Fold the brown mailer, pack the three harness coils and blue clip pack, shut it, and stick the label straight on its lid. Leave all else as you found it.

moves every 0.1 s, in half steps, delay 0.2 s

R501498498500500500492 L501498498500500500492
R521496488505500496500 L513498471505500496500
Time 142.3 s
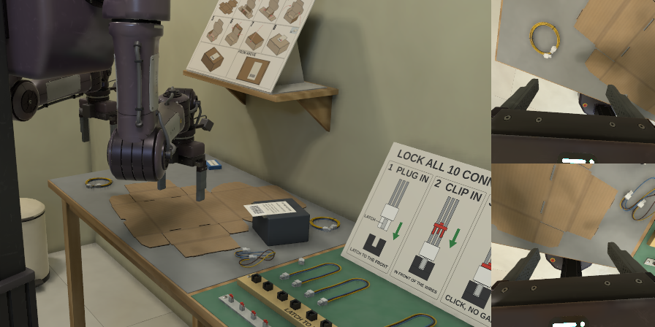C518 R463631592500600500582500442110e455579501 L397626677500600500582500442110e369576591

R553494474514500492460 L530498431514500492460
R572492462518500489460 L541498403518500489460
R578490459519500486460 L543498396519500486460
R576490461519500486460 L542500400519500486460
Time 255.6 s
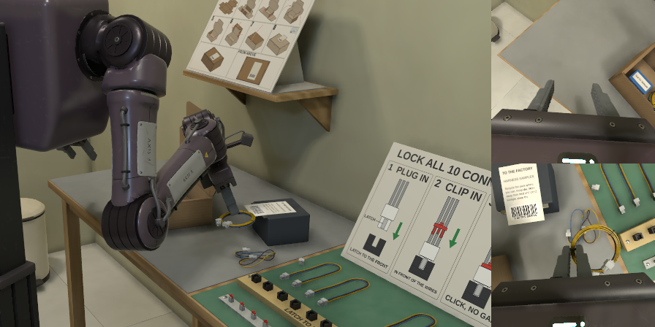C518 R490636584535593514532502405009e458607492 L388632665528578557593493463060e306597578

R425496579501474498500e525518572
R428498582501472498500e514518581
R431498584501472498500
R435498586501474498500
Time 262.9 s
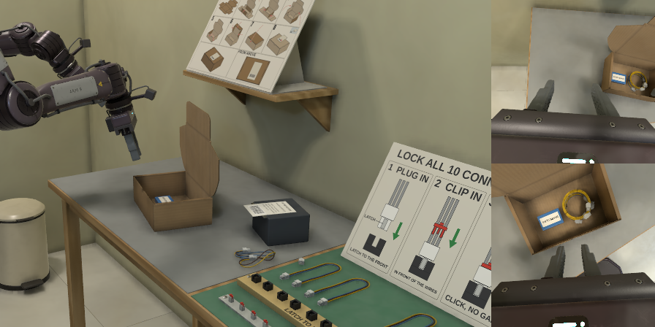C518 R429624640528596502508500400026e380572557 L394600695558578525547493412060e276565681

hold
hold
hold
hold
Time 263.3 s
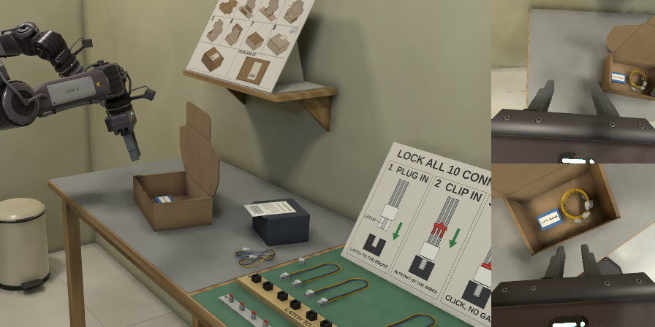C518 R429624639528596502507500400026e379572558 L395600695558578525546493412060e276565683

hold
hold
hold
hold
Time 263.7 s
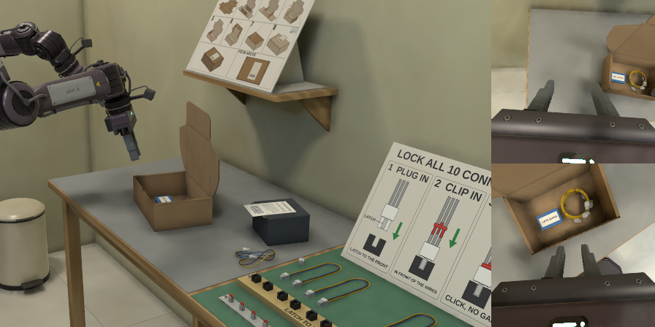C518 R429624640528596502507500400026e379572558 L395600695558578524546493412060e276565682

hold
E513497
R498498498 E539491
E568484
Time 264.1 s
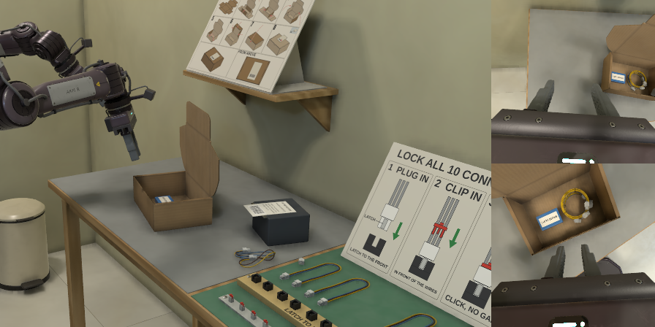C518 R429624640528596502507500400026e379572558 L395600695558578525546493412060e276565683

E587479
E585480
E561486
hold
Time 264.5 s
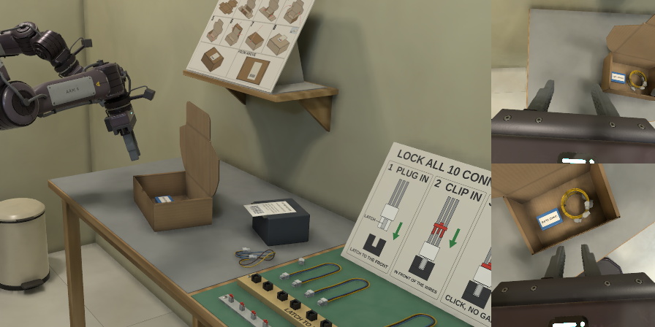C518 R429624640528596502507500400026e379572558 L395600695558578525546493412060e276565683

hold
hold
hold
hold
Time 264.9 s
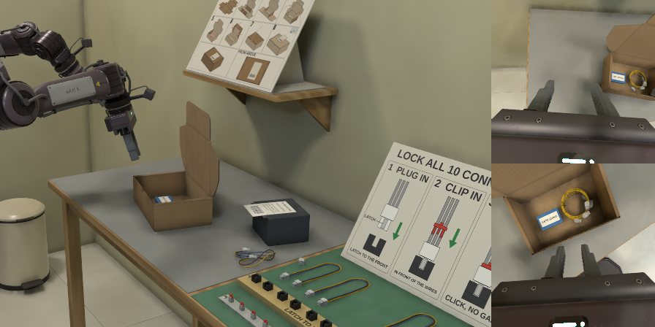C518 R429624640528596502507500400026e379572558 L395600695558578525546493412060e276565683

hold
R532492477505478493500 L537508497502520501500
R565484456510458489500 L576520496502542501496
R581482447511452487500 L591522495504548501500
R579484448512450485504 L590522492504548499489
R575482451512450485500 L587520495503548499500
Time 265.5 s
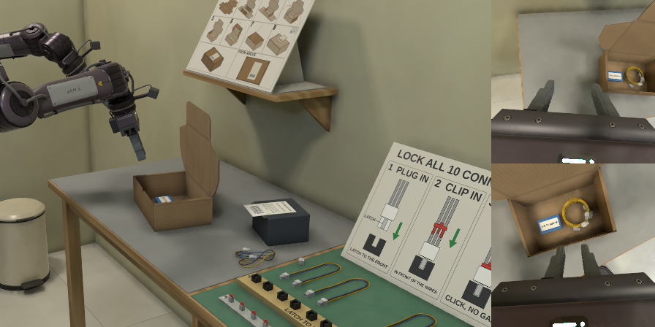C518 R438622634532594512527503404026e383572547 L406603695562578513528495404060e289567687

R571480451511452487507 L584520497502548501492
R574480450511452487500 L584520497502550501500
R576482449512452485510 L585520495503550499496
R574482450512452485500 L585520495503548499500
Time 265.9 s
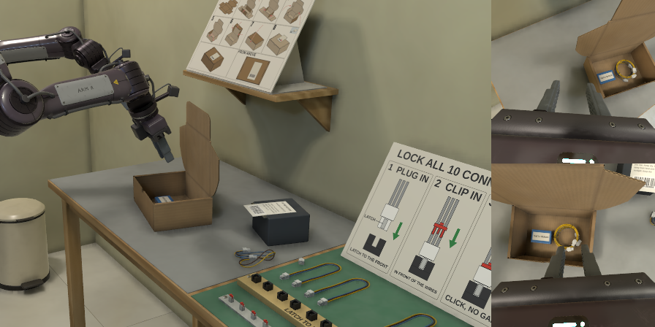C518 R455618623533589533561506421030e391566532 L426608695562578492491497400041e311565693

R571482451511452487500 L580518495504544501500
R573482452511452487500 L550508497502526501500
R570482455511454487500 L513500498501508498500
R541484470507470492500
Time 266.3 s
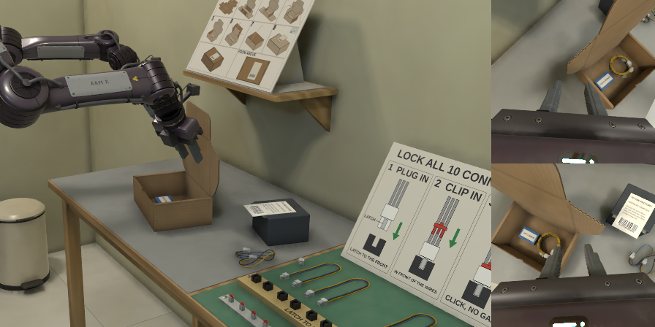C518 R472615613526582551586503450036e399557525 L445612694556578473458499409037e333557694

R509490488503490497500
hold
hold
hold
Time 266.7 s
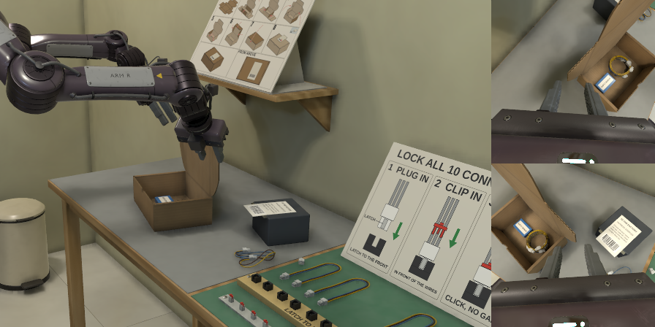C518 R480613607520578559594501467036e403553525 L445612694556578472456499410037e333558694

hold
hold
R496498501
R496498501
